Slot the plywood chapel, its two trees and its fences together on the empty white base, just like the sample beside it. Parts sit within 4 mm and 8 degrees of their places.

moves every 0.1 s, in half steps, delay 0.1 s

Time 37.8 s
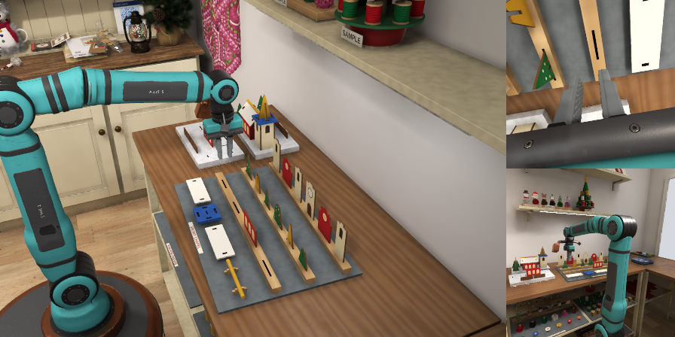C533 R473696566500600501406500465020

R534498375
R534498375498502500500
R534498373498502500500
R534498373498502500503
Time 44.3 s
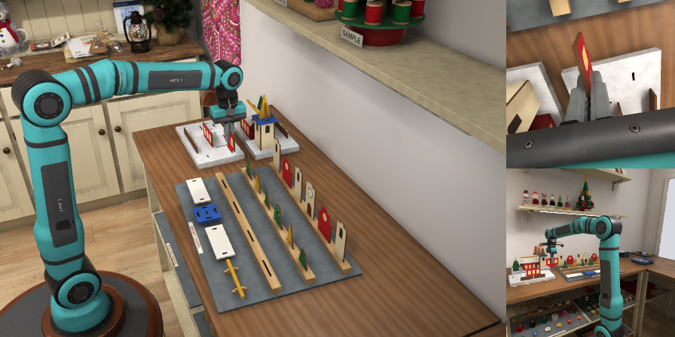C533 R475701603500600500407500464003

R475504632
R475506628500498500500
R479512614
R483516593
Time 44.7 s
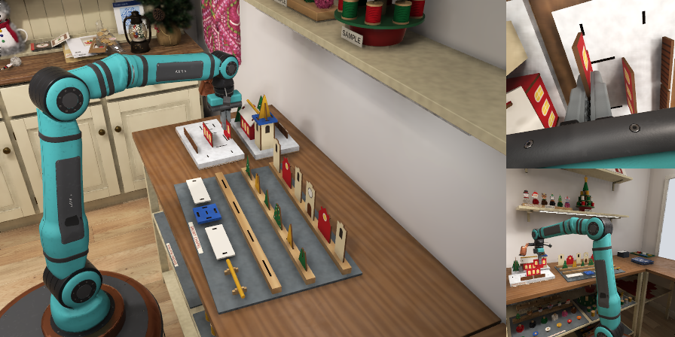C533 R471701626500600499407500463003

R490522557
R495524528
R499518506
R498508500
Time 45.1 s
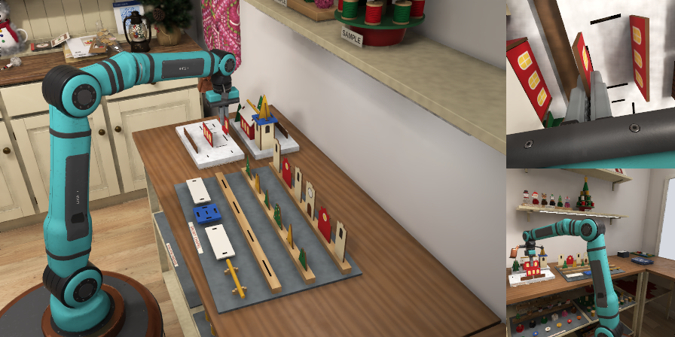C533 R469705639500600499407500462003

hold
hold
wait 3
R500498496
R502498496
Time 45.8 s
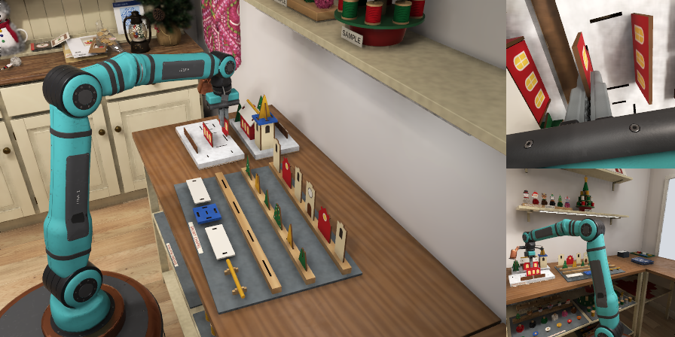C533 R469707639500600500408500462003

hold
hold
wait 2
R498502498
R498506498
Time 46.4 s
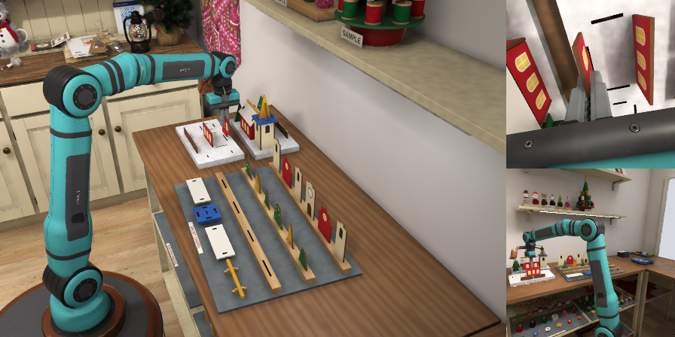C533 R469707639500600500408500462003

R498510498502500500500
R498510498
R498510498
R498510498
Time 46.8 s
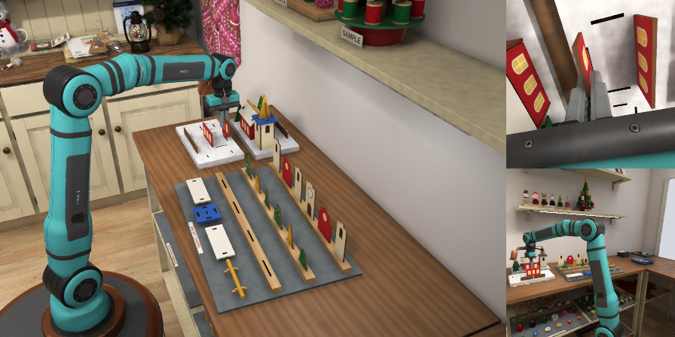C533 R469708639500600500408500462003

R500512498
R500512498
R500512498
R498510498
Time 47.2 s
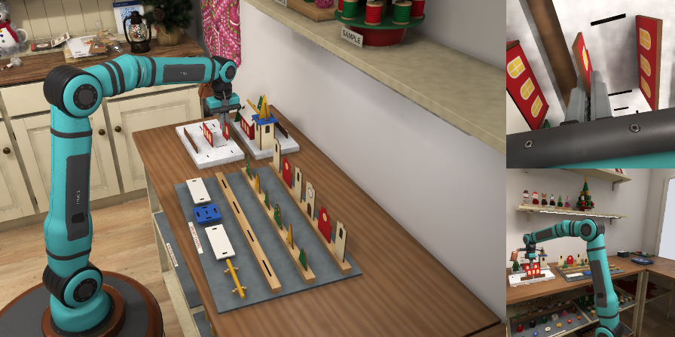C533 R469711639500600500408500462003

R498510500
R498510500
R500510498
R500510498
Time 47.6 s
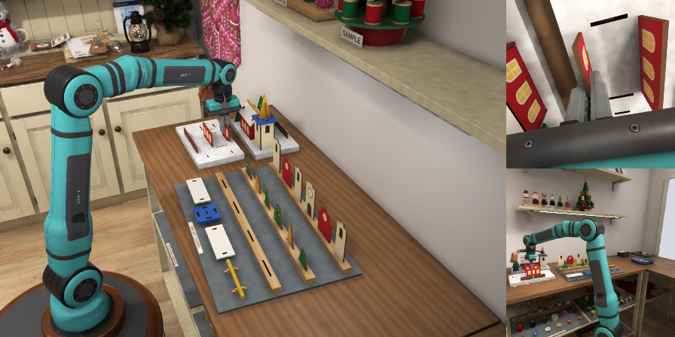C533 R469713639500600500408500462003

hold
hold
hold
hold
